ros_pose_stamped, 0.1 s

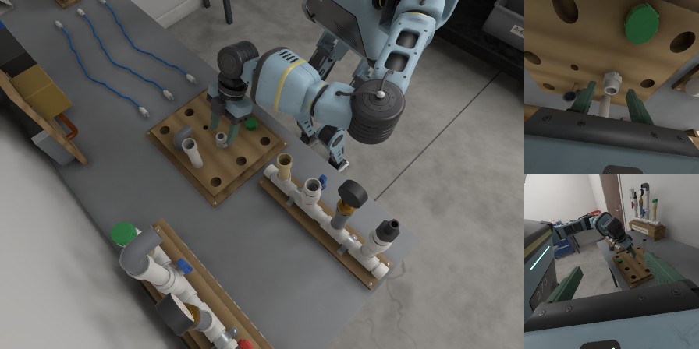R 392 -231 1147, 20 96 -18, 98 -21 -1, 110. L 565 123 918, 41 5 -91, -10 99 1, 55. Base. Camera 754 592 1637, -24 -38 -89, -79 61 -5
right_pose: {position: {x: 0.3919, y: -0.2307, z: 1.1474}, orientation: {x: -0.597, y: -0.482, z: -0.497, w: 0.406}}
right_gripper: {position: 0.1100}
left_pose: {position: {x: 0.5647, y: 0.1225, z: 0.9181}, orientation: {x: -0.050, y: 0.976, z: 0.013, w: 0.212}}
left_gripper: {position: 0.0548}
base: {forward: 0.0000, left: 0.0000, turn_left: 0.000}

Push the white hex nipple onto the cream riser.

right_pose: {position: {x: 0.3923, y: -0.2306, z: 1.1473}, orientation: {x: -0.597, y: -0.482, z: -0.497, w: 0.406}}
left_pose: {position: {x: 0.5693, y: 0.1227, z: 0.8984}, orientation: {x: -0.047, y: 0.975, z: 0.013, w: 0.215}}
left_gripper: {position: 0.0468}
base: {forward: -0.0001, left: 0.0002, turn_left: 0.000}
